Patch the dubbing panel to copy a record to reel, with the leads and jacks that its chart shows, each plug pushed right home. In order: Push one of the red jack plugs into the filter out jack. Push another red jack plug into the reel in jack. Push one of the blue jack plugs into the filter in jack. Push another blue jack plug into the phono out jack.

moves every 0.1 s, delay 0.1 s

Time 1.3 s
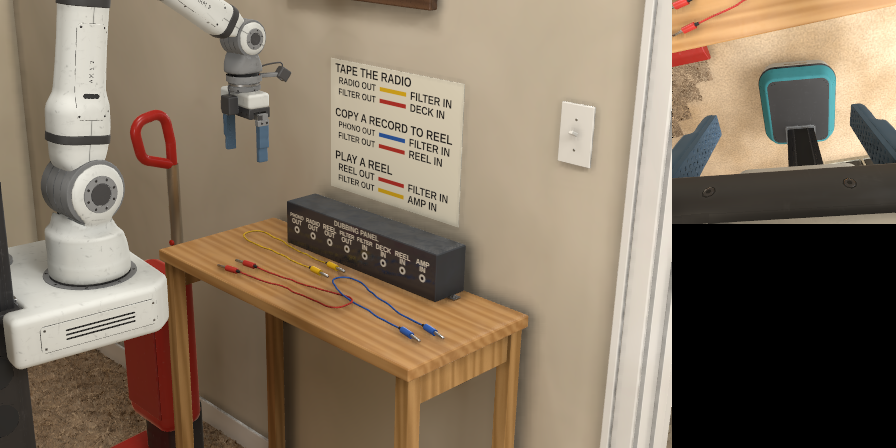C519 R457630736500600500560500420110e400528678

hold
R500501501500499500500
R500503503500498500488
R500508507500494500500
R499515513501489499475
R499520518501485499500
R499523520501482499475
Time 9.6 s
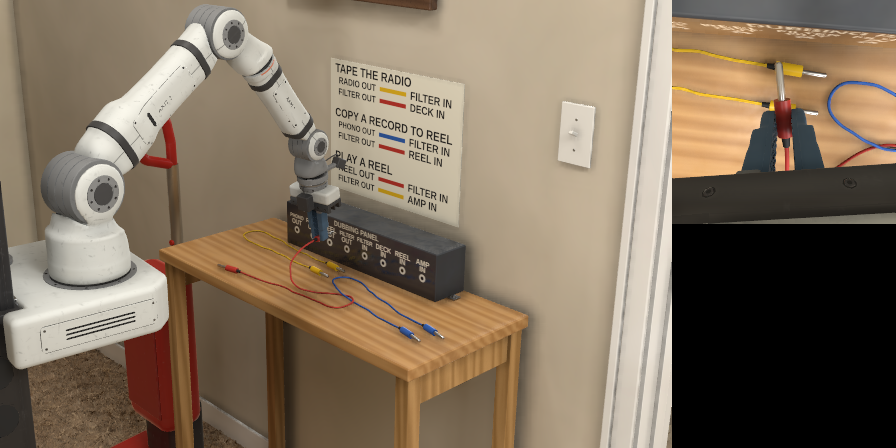C519 R494696788511598513574500433012e447570733

R505521494500511499500
R502518497500506500500
R500512499
R500506500
hold
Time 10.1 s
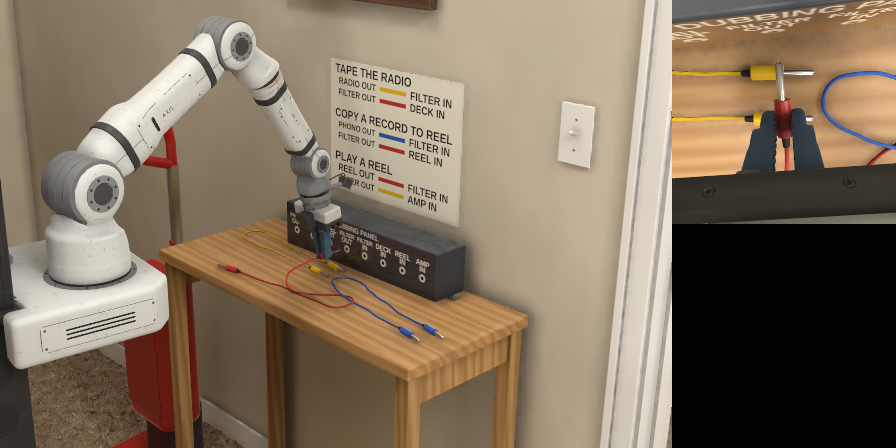C519 R496704787513598512567500425012e449575735

hold
hold
R502500502
R504500505500499499500
R505500506
R506500506
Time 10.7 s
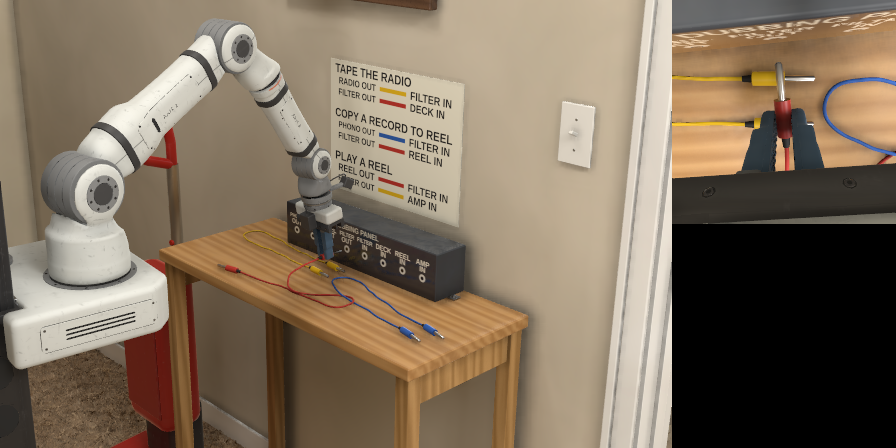C519 R497704789514598512567500426012e449577736

R507500506
R507500506
R507500506
R507500506
R507499507501500500500
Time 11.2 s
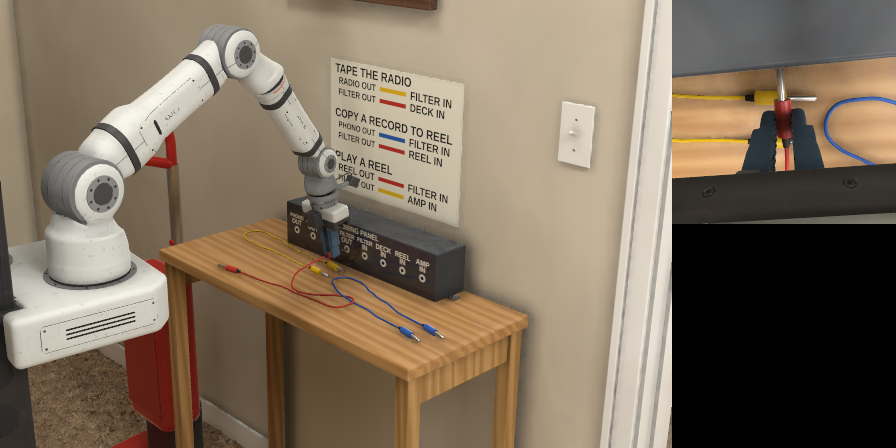C519 R501704791513598512567500426012e451580737

R508500508
R508500507
R510500509
R510500509
R512500511
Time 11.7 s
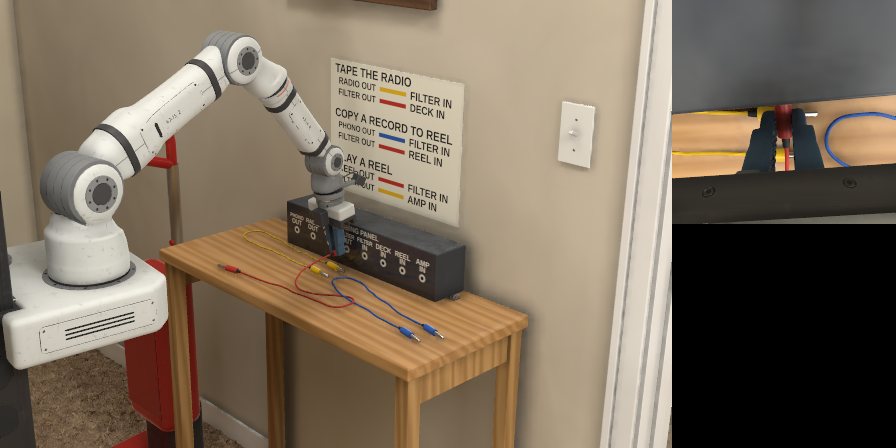C519 R504705795512599511567500426013e452583738

R512500511
R512500511
R510499509
hold
R505499505
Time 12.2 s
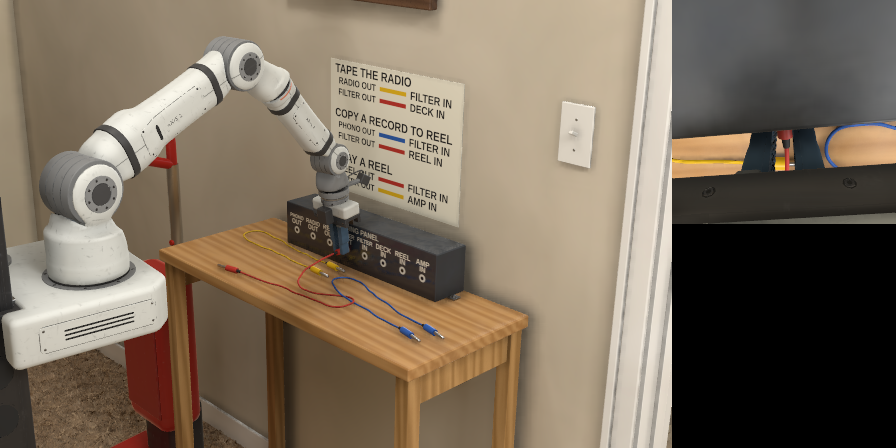C519 R505705796511599510567500426013e453585738

R502499502
R501499501
hold
hold
R501499501501500499520
hold
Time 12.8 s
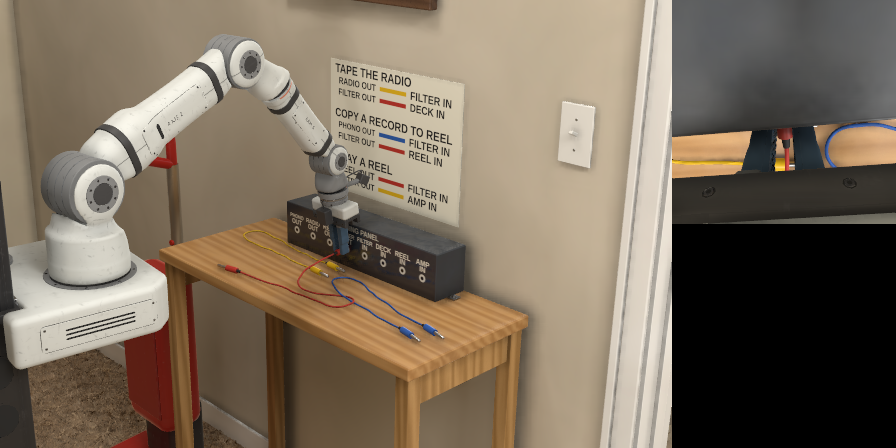C519 R505705796512599512567500426013e453584738

hold
hold
hold
R500500500
R500499500
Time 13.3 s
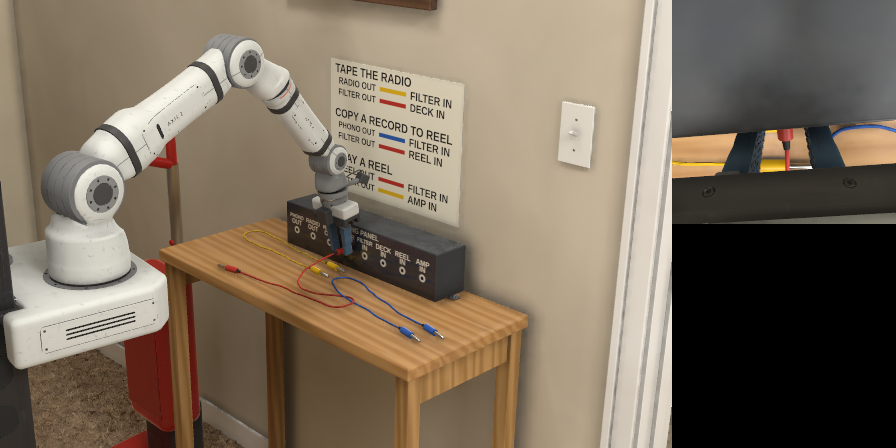C519 R506704796513598512567500426033e453584738

R499495500
R498489499
R495479497500498500500
R492471496500496500500
R486475496500491500500
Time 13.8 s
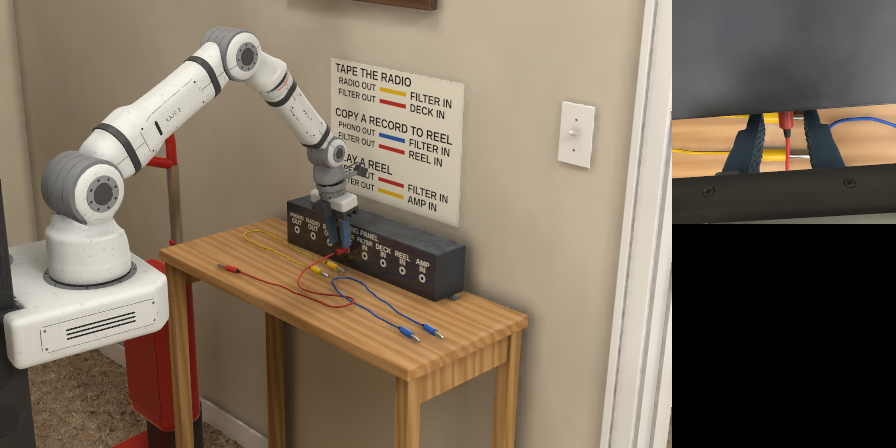C519 R503695795513598513571500429033e450577735

R482484496500486500500
R479493497501483499500
R478497498501481499500
R477500498500480500500
R478500498500481500500
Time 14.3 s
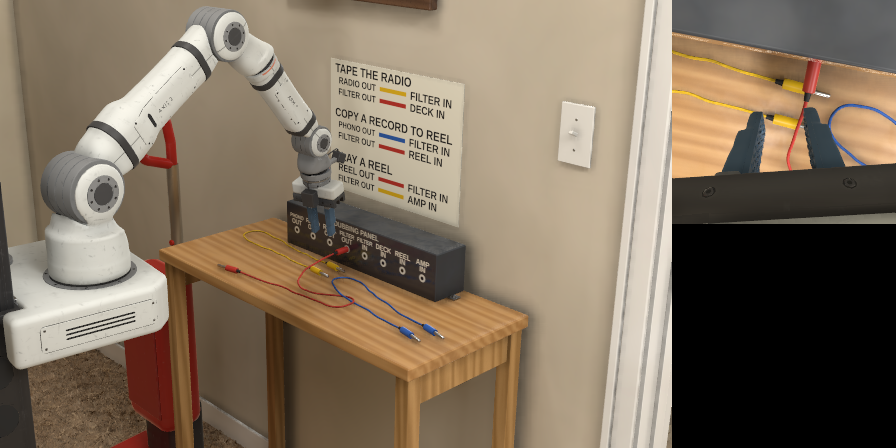C519 R493692794509598517588500453033e445569733

R478500498501481500500
R478499498501480500500
R477499497501480500500
R477500497501481500500
R478500498501481500500
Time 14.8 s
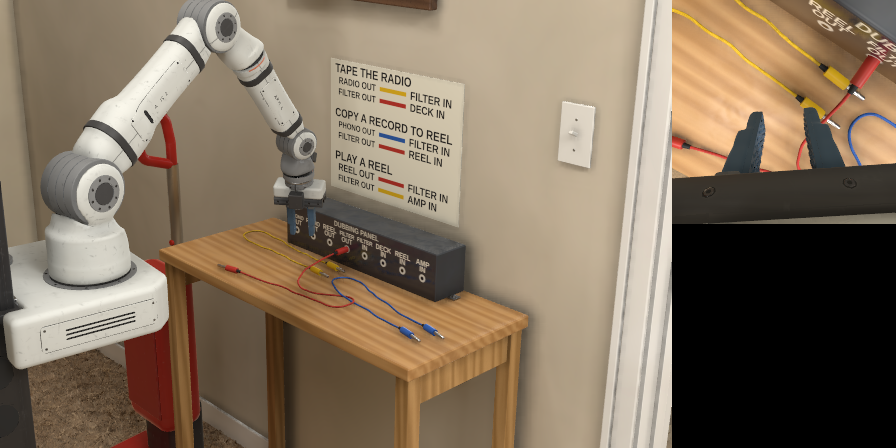C519 R479692792502598522600500491033e441565732

R478500497501481500500
R477500497501480500500
R477499497501480500500
R477499497500481501500
R477500497500481501500
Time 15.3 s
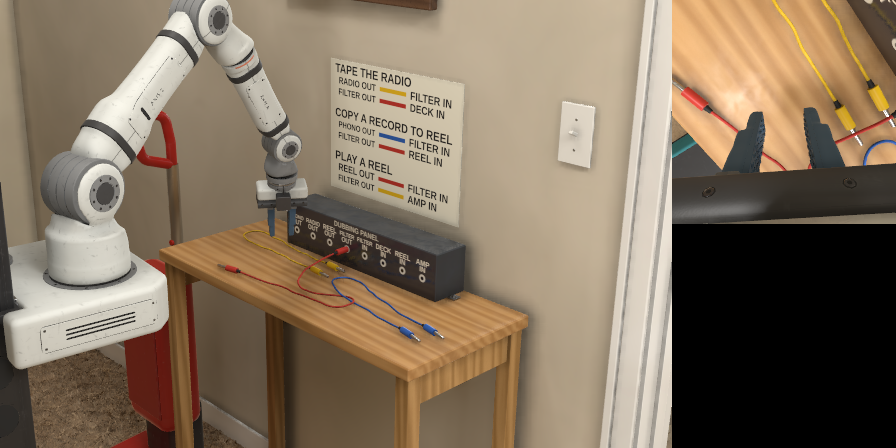C519 R468692791495597522597500524033e438562732

R478500497501480501500
R477501497501480500500
R477503497501481500500
R477506497501481501500
R478510496500481501500
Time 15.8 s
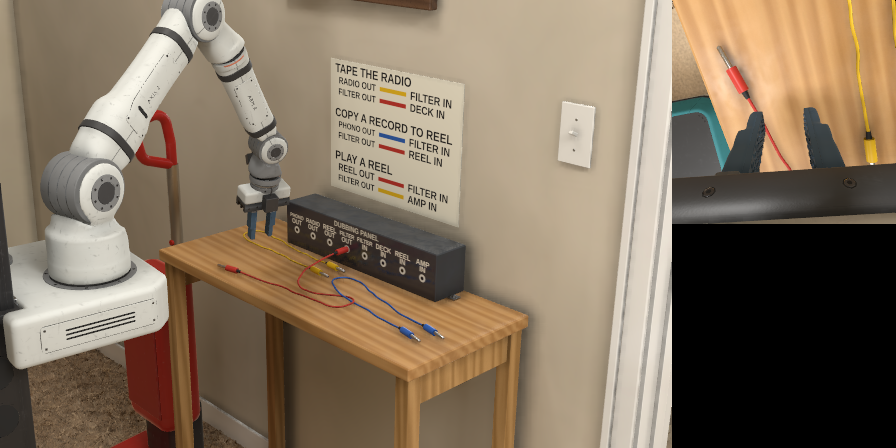C519 R456694789486597520582500557033e435561733

R478512496500481501500
R478512497501482501500
R481511497501483501500
R487508498500488500500
R493504499500494500500
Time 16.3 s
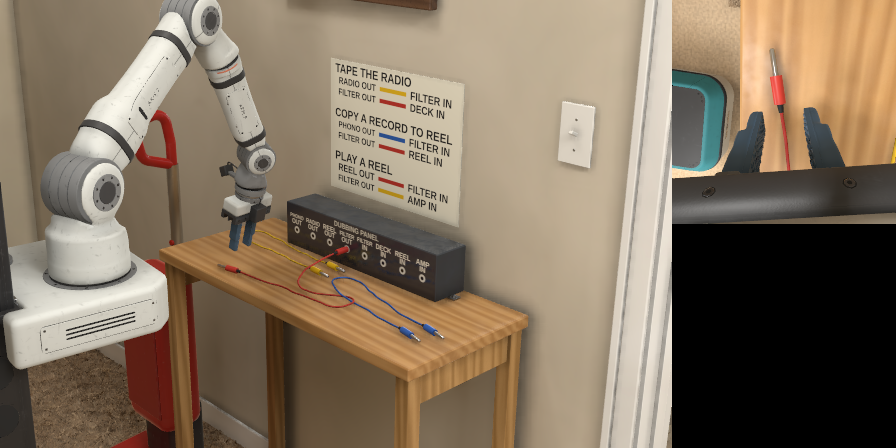C519 R446699788480597516561500579033e433564737

hold
R500500499
R500500500500500500500
hold
R500500500
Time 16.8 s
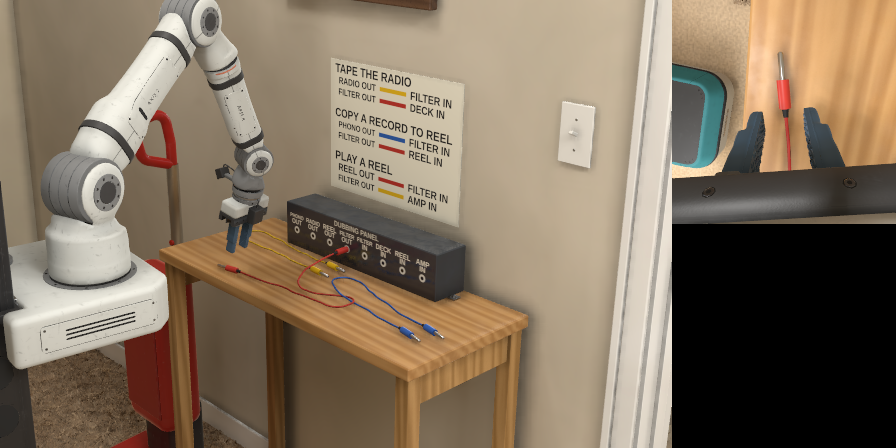C519 R445700788479597515559500580033e433564737

R500502500
R499506501
R497514502
R495522503500499500500
R494525504
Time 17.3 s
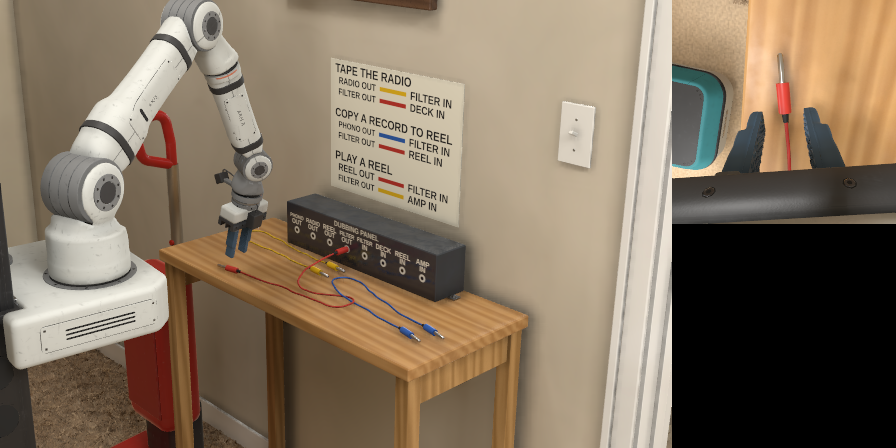C519 R444706789479597515559500581033e434568740

R494525504
R496518503
R498510501
hold
hold
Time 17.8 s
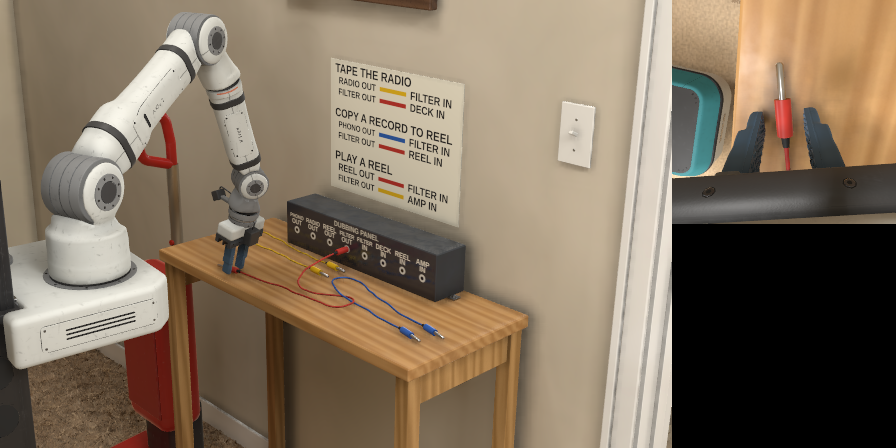C519 R442714790479597515559500581033e435574745

hold
R500500500500500500468
hold
hold
hold
hold
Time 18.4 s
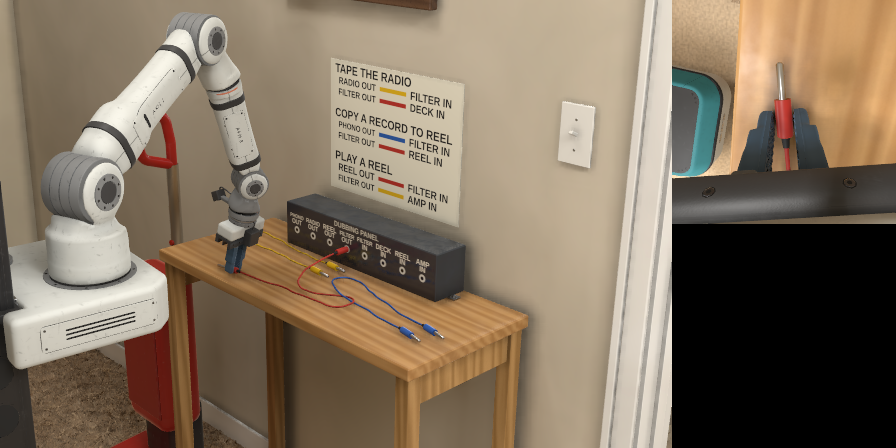C519 R442714790479597515559500581013e435574745

hold
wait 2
R500497500
R500493500
R502485499500502500500
R507477498500504500500
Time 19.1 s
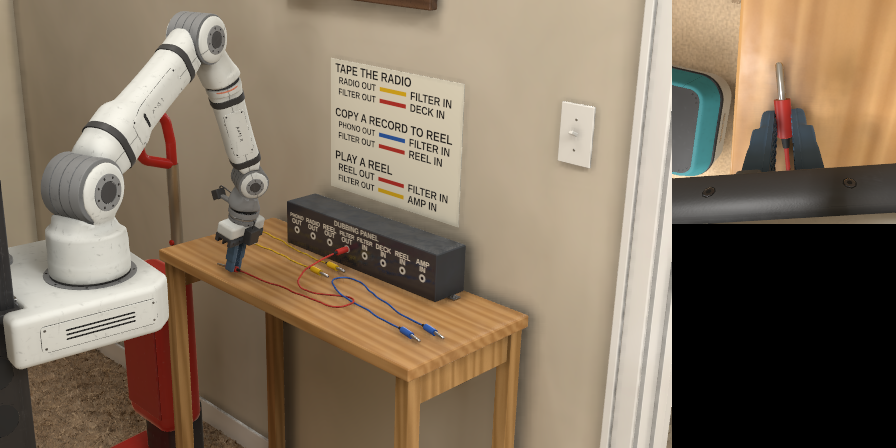C519 R442712790479597515559500581012e434572743

R518472497500509500500
R530470496500514500500
R539469497500518500500
R543470498500519500500
R544475499500519500500
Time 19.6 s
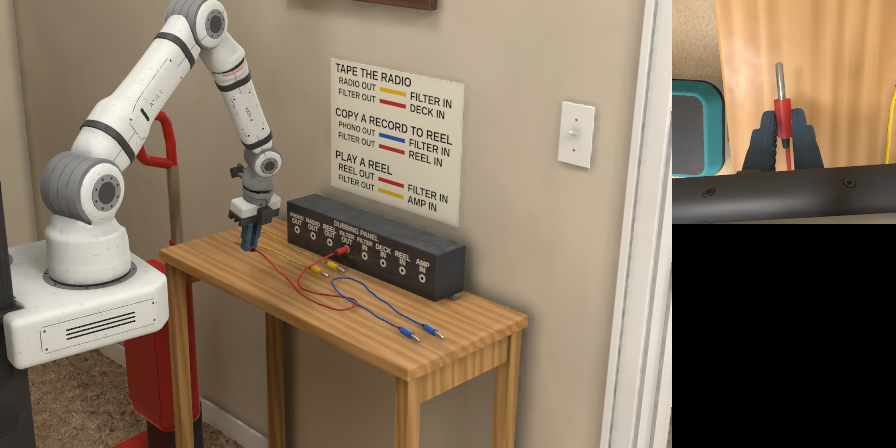C519 R457696788483597520576500565012e437563733

R544482499500519500500
R545490499500520500500
R545496498500520500500
R545500498500519500500
R544500498500519499500
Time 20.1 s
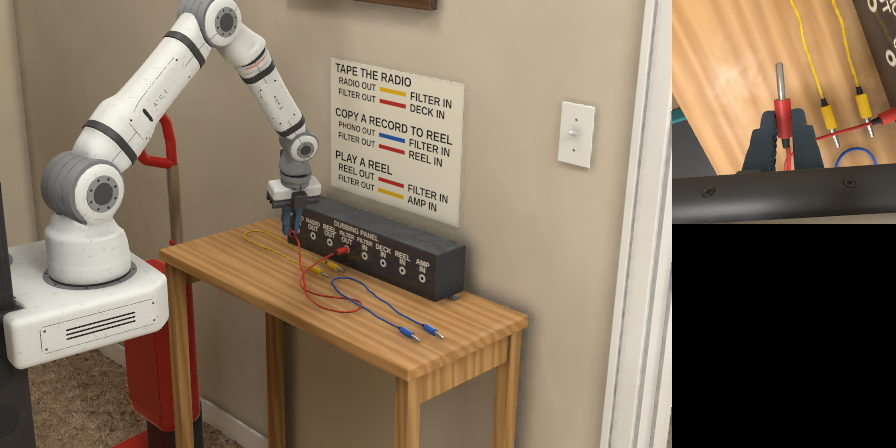C519 R481690787491596525594501533012e446564727

R542500496500520499500
R539500492500520499500
R533500486500519500500
R526500481500519500500
R523499478500520500500
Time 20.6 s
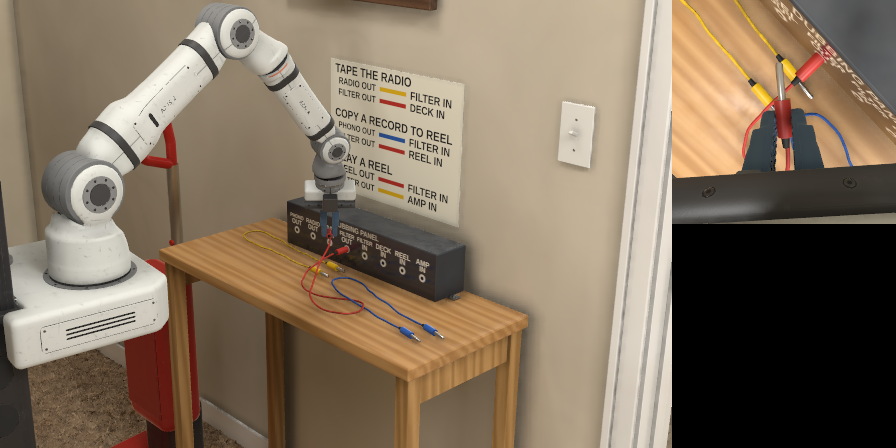C519 R501690783500597526600501498012e453567723

R522499477500520500500
R522500477500519500500
R522500477499519499500
R522501477499519499500
R521504476500520500500
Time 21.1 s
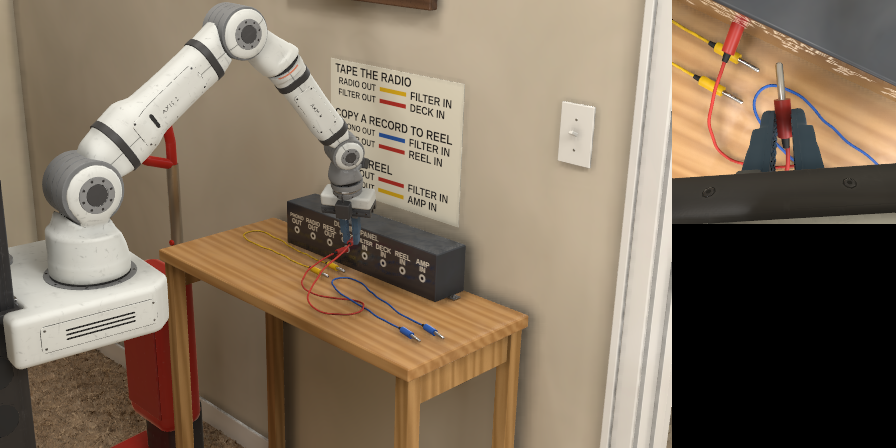C519 R513690771510597524592500462012e457567718

R522511476500520500500
R522517476500519500500
R520520478500518500500
R518521480500516500500
R512521486500511499500
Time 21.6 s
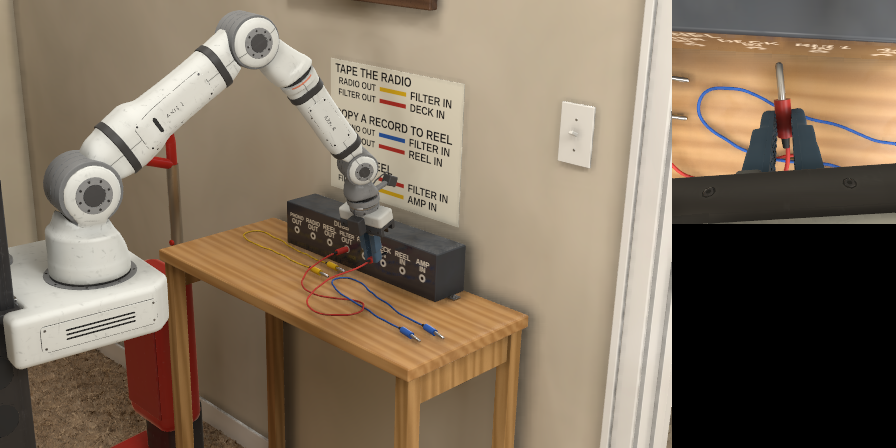C519 R525698758517597519573501432012e464572714

R506519492500506499500
R502512497
R501506499499501500500
R500502500
R499500501500500500500
